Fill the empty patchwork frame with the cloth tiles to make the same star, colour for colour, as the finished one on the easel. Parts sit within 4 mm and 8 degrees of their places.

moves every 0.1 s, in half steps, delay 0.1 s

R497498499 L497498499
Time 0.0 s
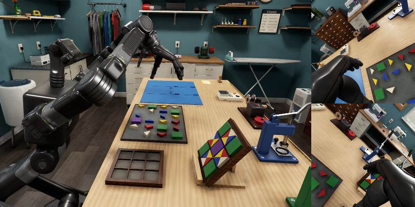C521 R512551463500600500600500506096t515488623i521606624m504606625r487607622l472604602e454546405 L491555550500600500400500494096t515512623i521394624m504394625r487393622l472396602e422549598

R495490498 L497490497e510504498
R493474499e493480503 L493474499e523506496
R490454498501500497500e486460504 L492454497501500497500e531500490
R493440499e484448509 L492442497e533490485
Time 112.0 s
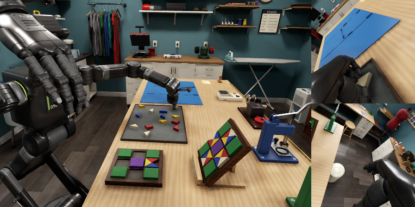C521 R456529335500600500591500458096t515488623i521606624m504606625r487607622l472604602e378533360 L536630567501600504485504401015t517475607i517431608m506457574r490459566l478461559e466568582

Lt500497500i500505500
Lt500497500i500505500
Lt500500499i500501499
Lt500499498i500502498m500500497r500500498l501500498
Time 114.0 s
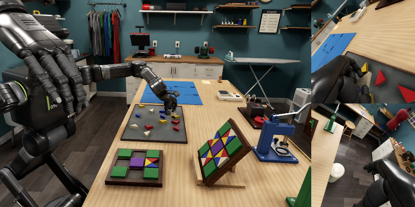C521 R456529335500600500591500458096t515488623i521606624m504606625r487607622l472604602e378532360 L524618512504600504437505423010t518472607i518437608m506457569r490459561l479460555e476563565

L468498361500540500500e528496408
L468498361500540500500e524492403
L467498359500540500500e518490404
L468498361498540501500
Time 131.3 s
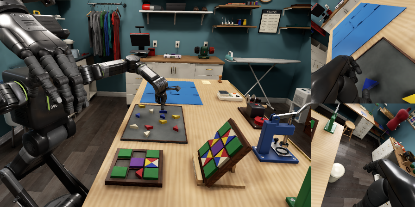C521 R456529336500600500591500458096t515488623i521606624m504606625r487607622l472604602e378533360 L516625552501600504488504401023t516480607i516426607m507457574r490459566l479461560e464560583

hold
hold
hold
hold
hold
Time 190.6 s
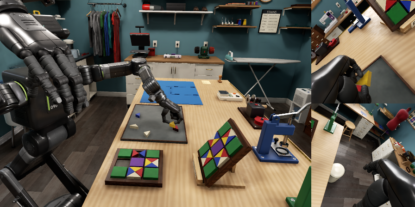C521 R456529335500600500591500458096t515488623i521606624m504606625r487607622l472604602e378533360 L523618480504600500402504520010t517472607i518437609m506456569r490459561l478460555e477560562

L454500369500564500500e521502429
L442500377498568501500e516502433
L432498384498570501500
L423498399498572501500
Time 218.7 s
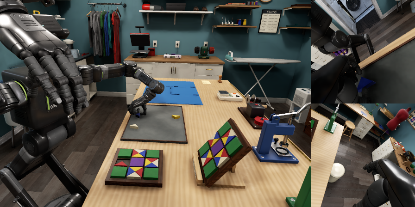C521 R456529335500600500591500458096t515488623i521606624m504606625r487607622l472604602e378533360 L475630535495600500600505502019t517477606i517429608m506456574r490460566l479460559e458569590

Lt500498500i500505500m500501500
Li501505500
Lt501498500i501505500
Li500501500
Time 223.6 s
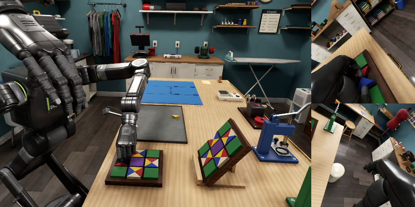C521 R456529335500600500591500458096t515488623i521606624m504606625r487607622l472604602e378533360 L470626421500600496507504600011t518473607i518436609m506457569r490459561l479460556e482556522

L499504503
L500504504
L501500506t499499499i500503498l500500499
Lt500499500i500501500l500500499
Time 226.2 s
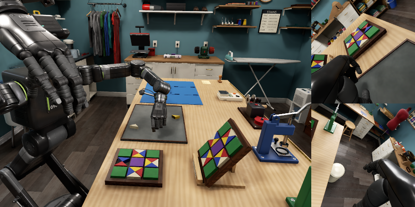C521 R456529335500600500591500458096t515488623i521606624m504606625r487607622l472604602e378533359 L504623480500600495515505599024t517481606i517426608m506457574r490460566l479461559e473564570

L571498622
L571498622502506499500
L571498622
L571498622502506499500
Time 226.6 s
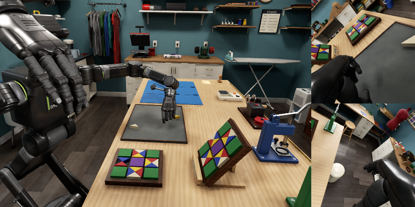C521 R456529335500600500591500458096t515488623i521606624m504606625r487607622l472604602e378533359 L518623503500600495518505598024t517481606i517426608m506457574r490460566l479461559e468567578

L569498618e503504497
L562500608500504500500e509498487
L548506581500504500500
L532512556
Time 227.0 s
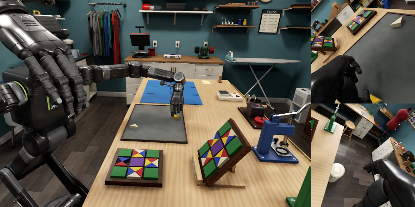C521 R456529335500600500591500458096t515488623i521606624m504606625r487607622l472604602e378533360 L530623525499600495521505598024t517481606i517426608m506457574r490460566l479461559e468568579

L514512526
hold
L498498501502500499500
hold
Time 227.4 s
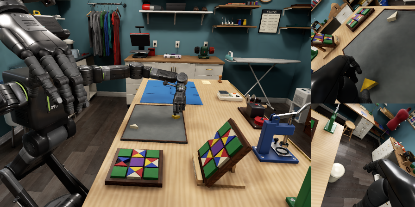C521 R456529335500600500591500458096t515488623i521606624m504606625r487607622l472604602e378533360 L534625530499600495522505597024t517481606i517426608m506457574r490460566l479461559e470569576

L497498499
L498504496
L498512495
L498516495
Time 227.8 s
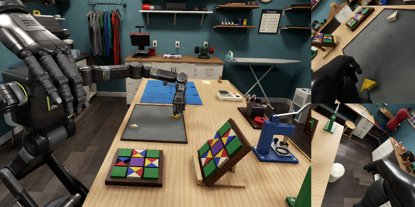C521 R456529335500600500591500458096t515488623i521606624m504606625r487607622l472604602e378533360 L534626530499600496522505598024t517481606i517426608m506457574r490460566l479461559e470569576

L498518496
L499516498i500501500
L498512501t500498499i500503499m500500498r500499498l500500499
L498506501t500498500i500502500m500499500r500499500l500500501
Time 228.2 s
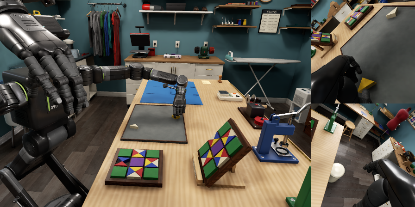C521 R456529335500600500591500458096t515488623i521606624m504606625r487607622l472604602e378533360 L534629529499600496522505598024t517481606i517426608m506457574r490460566l479461559e470570575

Lt500496500i500505500r500500501l500500501
Lm500500501
Lt500496500i500505500
Li501505500
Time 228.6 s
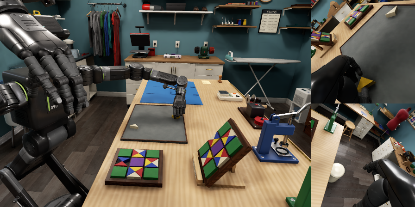C521 R456529335500600500591500458096t515488623i521606624m504606625r487607622l472604602e378533360 L534630529499600496522505598017t517477606i517432607m506456574r490460566l479461560e471571575

Lt501497500i501505500
Lt501497500i501505500
Lt500497500i500505500
Lt500500499i500501500r500500499l500500499
Lt500499499i500502499m500500498r500500497l500500498
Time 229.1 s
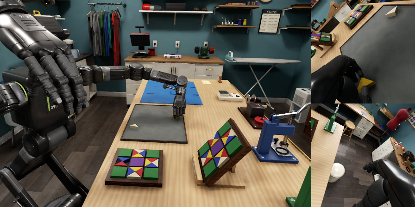C521 R456529335500600500591500458096t515488623i521606624m504606625r487607622l472604602e378533360 L534630529499600495522505598012t517474607i518437608m506457574r490460566l479461560e471571575

L498498501m500500497l500500497
L498494501t500497500i500503499m500500497r500500497
L497482497m500500497l501499498
L496460495502502499500
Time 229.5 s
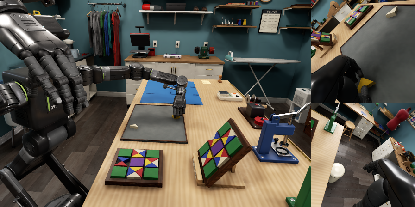C521 R456529335500600500591500458096t515488623i521606624m504606625r487607622l472604602e378533360 L534630529499600496522505598011t517473607i518437608m506457571r491460563l479461557e471571575

L483446473500510500500t500498498m500500498r499499498l500499498
L463440438500522500500
L444452400500536500500e515478476
L435468380500544500500e520482462
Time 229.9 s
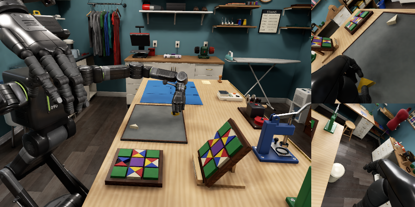C521 R456529336500600500591500458096t515488623i521606624m504606625r487607622l472604602e378533360 L531622525499600496528504596011t517473607i518436609m506457569r490459561l479460555e470568576

L429486372501546502500e527488448
L427498373501546502500e530500440
L429498372500546500500e533498428
L429498372498546501500e532502420
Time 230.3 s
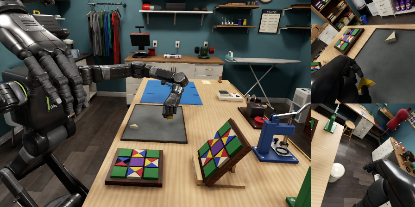C521 R456529335500600500591500458096t515488623i521606624m504606625r487607622l472604602e378533359 L518618501498600497554504584011t517473607i517436609m506457568r490459561l478459555e475565567

L429496372498546501500e530498407
L427498373500546500500e528502397
L430498374500546500500e524500384
L429500372500546500500e516504376
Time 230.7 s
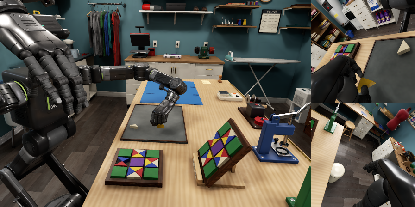C521 R456529335500600500591500458096t515488623i521606624m504606625r487607622l472604602e378533360 L505618477497600498577504563011t517473607i517436609m506457568r490459561l478459555e481565550

L430498374498546501500e508502367
L427498373498546501500e497504358
L428498375498546501500e484504349
L427498373500546500500e467506339
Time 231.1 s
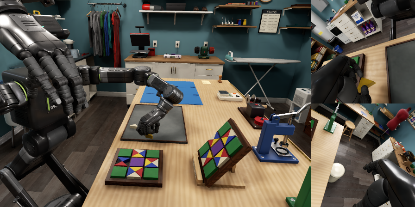C521 R456529335500600500591500458096t515488623i521606624m504606625r487607622l472604602e378533360 L492618452496600499593504537011t517473607i517436609m506457568r490459561l478459555e483566526

L430498376499546498500t500499499e450504336
L433500381499544498500i501505497e430508332
L442508401499538498500e421512349
L457520429500526500500e422518382
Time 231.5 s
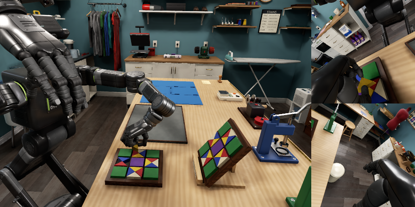C521 R456530335500600500591500458096t515488623i521606624m504606625r487607622l472604602e378533359 L479618428496600500600504508011t517473607i518436608m506457568r490459561l478459555e475567495

L477524464500514500500
L490516487
hold
hold
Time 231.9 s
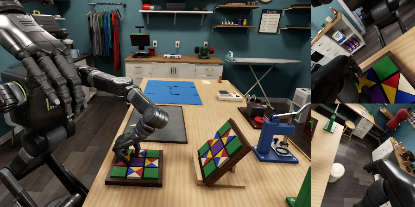C521 R456530335500600500591500458096t515488623i521606624m504606625r487607622l472604602e378533360 L473622417495600501600505495011t517473607i518437608m506457568r490459561l478459555e464569479

hold
hold
hold
hold
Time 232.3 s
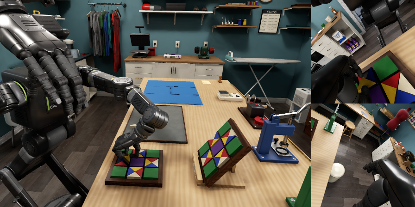C521 R456529335500600500591500458096t515488623i521606624m504606625r487607622l472604602e378533360 L473622418496600501600504495011t517473607i518437608m506457568r490459561l478459555e464569479

L498496505
hold
hold
hold
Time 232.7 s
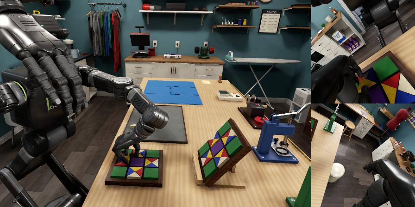C521 R456529335500600500591500458096t515488623i521606624m504606625r487607622l472604602e378533360 L473622418496600501600504495011t517473607i518437608m506457568r490459561l478459555e464569479

L496502502499500487500
L496504502496500477500
L495508504497500479500
L497508503
L499510503499498503500
